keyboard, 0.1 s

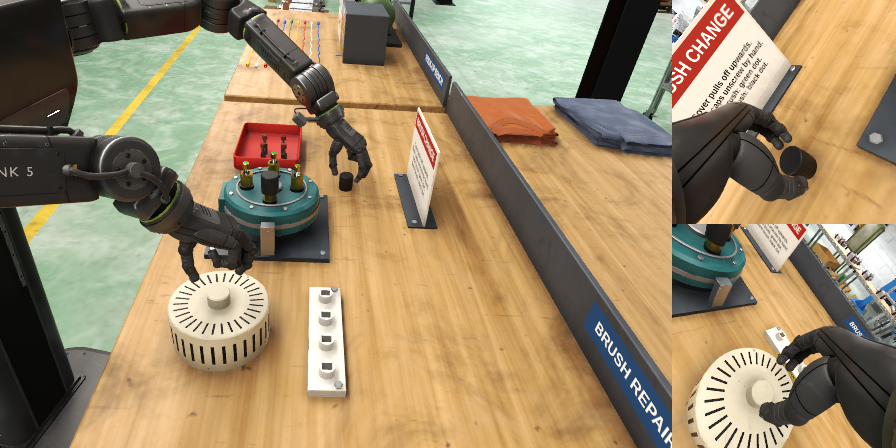R -130 436 516, 0 100 0, 91 0 41, 46, tips 12 10 104, 20 68 105, 6 69 105, -9 33 56, -18 32 50. L 61 518 961, 0 100 0, -93 0 37, 40, tips 13 -12 104, 20 -65 105, 6 -65 105, -8 -34 55, -18 -33 50. Base. Camera 1435, 4 56 83, 100 -7 0

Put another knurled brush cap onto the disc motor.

L> s1 x9 thumb 0 -2 0 index 0 2 0 middle 0 2 0
